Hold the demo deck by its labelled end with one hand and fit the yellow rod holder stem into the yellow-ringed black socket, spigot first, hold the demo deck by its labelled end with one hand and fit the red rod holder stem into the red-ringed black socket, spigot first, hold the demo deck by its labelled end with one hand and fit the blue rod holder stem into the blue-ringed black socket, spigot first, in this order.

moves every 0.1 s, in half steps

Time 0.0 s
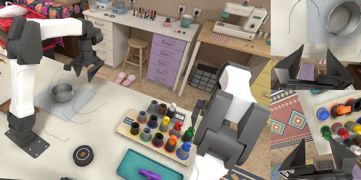C541 R578632334498600498414500551075 L450633409499600497414500551075

hold
R496490502500504500500 L506500496500500498500
R492476506500510500500 L514500488498500496500
R488472510500520500500 L527500477496500494500
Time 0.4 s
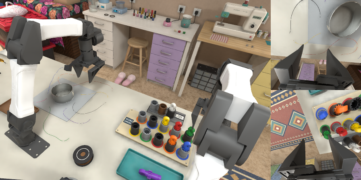C541 R578630335498600498415500553075 L451633408500600497414502551075

R484478513500530498500 L543498465496500490500
R478490515500538500500 L557496456495500484500
R477496517500540500491 L562496450495500482500
R478498515500542500500 L566498446493500480500
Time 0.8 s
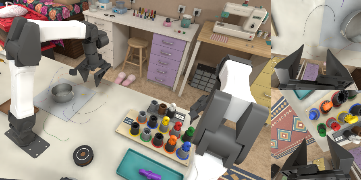C541 R573627338498600498433500574066 L463633399510599492415513551075

R480498515500540498490 L566498444491500480500
R478498515500540498500 L568496444491500478500
R478496515500540500491 L566496446491500478460
R478496515500540500500 L568500446491500480460
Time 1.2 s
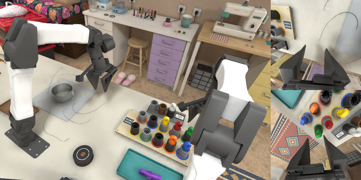C541 R569627341498600498456501590047 L476633389525596486418528549051

R478496515502542498491 L570506446493500480460
R478498515502542498500 L568510444493500482460
R476498515500542498500 L564514444493500482500
R475500517500540498500 L564518446493500484500
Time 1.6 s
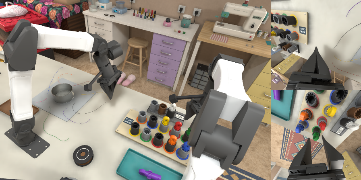C541 R565627344499600499479501598038 L488636380535592482422539548000

R473500519502540498500 L562520448494500486500
R471500521502540498500 L564522450494500486500
R469500521500540498500 L562526452494500488500
R459504527500538498500 L553528456494500490500
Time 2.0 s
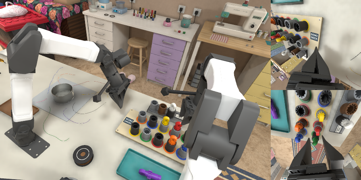C541 R560627348499600499507501600038 L500639370544587479426549547000

R449510534500536498500 L543526461496500494500
R447512536502528500500 L531520471496500496500
R457510529502520500500 L521512481
R473510519 L510508488498500498500
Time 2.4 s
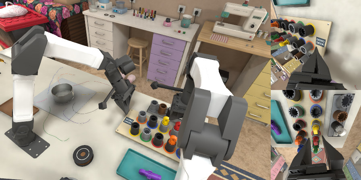C541 R550629355500600500527500596038 L507643364547585477428552546000

L504506494
R496506502498502500500
hold
hold
R500504502 L500506498
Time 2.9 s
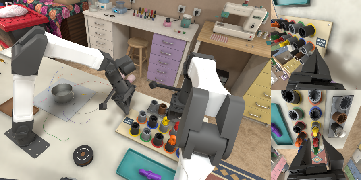C541 R549629355500600500529500596038 L507643364548585477428553546000

R496508500502500500500 L502520496496498504500
R494512500506502502500 L502534492
R492520498508502504500 L502542492496498504500
R490522500508502504500 L500540494496500504500
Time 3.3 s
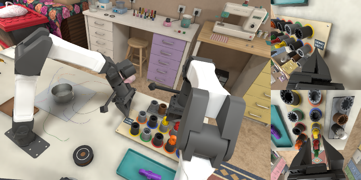C541 R548632355498600503530498595038 L508648364547585476427552544000

R492520500 L502532496
R498520500 L500528496498500502500
R502518502 L490530498500498506500
R500514502 L482534499502498512500
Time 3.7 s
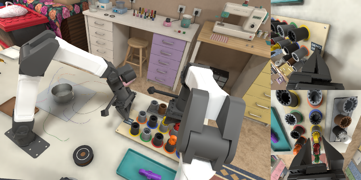C541 R547636355497600505530496595038 L508653363546586475426552543000

R498508502 L476536499502500514500
R500506500500502500462 L466550499503500520500
R498502500500500500500 L456562497503500526500
L446572496505500530500
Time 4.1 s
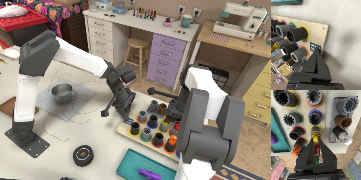C541 R547637355497600505530496595017 L507654363544586476425550543000

L444574496505500532500
R500500500
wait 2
R500492502
R502482502
R502464504
R500446504
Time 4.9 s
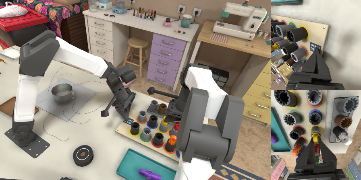C541 R547636355497600503530498595017 L507654364544586476425550543000

R500434504
R498436502
R476446497504498500500
R452458493502494500500
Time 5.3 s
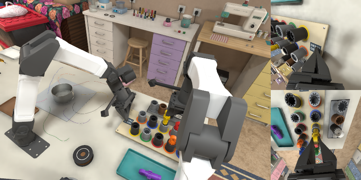C541 R546626355497600504530497595017 L507654364544586476425550543000

R426472490502486500500
R412486487502478500500
R406494483502476500500
R409496481500476500500
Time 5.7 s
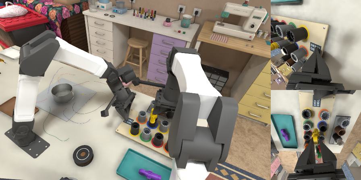C541 R529623353496600504517496598017 L507654364544586476425550543000

R420500484500482500500
R440504488502488500500
R454506491502492500500
R466506493
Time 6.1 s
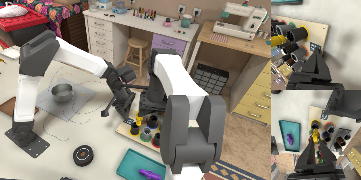C541 R516624350495600504507497600017 L507654364544586476425550543000

R480502497
hold
R498496500
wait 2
R500500504
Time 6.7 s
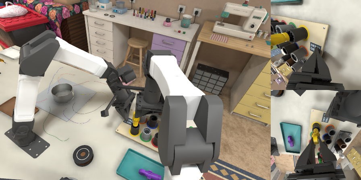C541 R514625350495600504507497600017 L507654363544586476425550543000

R500506506502498500500
R500518506
R500530502
R500540500
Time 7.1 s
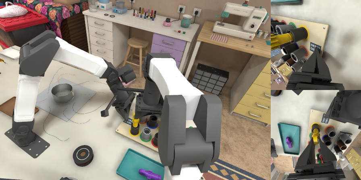C541 R514629350495600504506496600017 L507654363544586476425550543000

R500544502
R500540504
R498534502500500500500
R502530498498500498500
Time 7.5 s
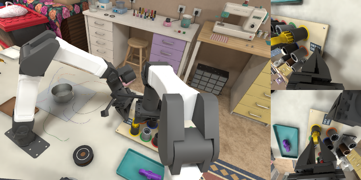C541 R514636350496600504506497600017 L507654363544586476425550543000

R506528494496500498500
R510528490492500496500
R508528484490500494500
R508530484
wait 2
R504516492496500498521
